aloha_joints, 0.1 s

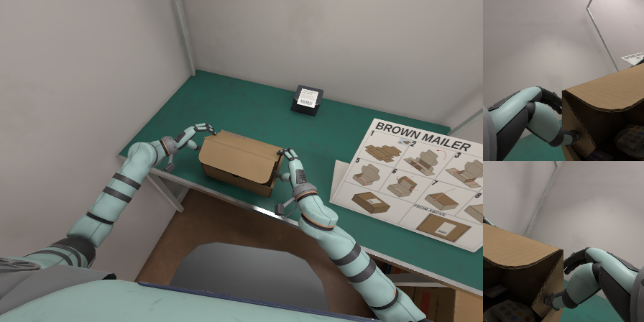R joints 2 24 -38 120 -30 -36 90, 427 -60 916, 61 50 -62, 75 -10 65, 49, tips 14 8 104, 18 70 105, 4 70 105. L joints 10 32 -10 97 116 -42 -35, 488 172 918, 28 -74 -62, -70 28 -65, 41, tips 11 -14 104, 18 -67 105, 4 -67 105. Torso joints 289. Base. Head 7 52. Camera 105 10 1405, 54 8 -84, 13 -99 -1
[0.175, 0.563, -0.167, 1.695, 2.024, -0.738, -0.611, 0.51, 0.011, -0.014, 0.104, 0.018, -0.067, 0.105, 0.004, -0.067, 0.105, 0.032, 0.423, -0.666, 2.101, -0.520, -0.633, 1.576, 0.61, 0.014, 0.008, 0.104, 0.018, 0.070, 0.105, 0.004, 0.070, 0.105, 0.289, 0.000, 0.000, 0.000, 0.130, 0.914]

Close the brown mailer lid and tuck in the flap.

[0.206, 0.599, -0.190, 1.696, 1.999, -0.728, -0.548, 0.53, 0.013, -0.012, 0.104, 0.017, -0.067, 0.105, 0.003, -0.067, 0.105, 0.084, 0.466, -0.675, 2.125, -0.396, -0.696, 1.549, 0.60, 0.015, 0.009, 0.105, 0.018, 0.069, 0.105, 0.004, 0.069, 0.105, 0.289, 0.000, 0.000, 0.000, 0.130, 0.914]
